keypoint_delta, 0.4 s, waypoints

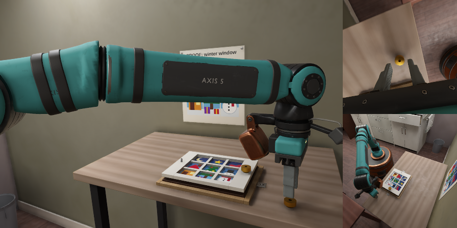R 245 279 493, 0 100 0, -57 0 -82, 36. Camera 326, -1 20 98, 100 6 0

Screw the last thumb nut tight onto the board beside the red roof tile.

R500529500
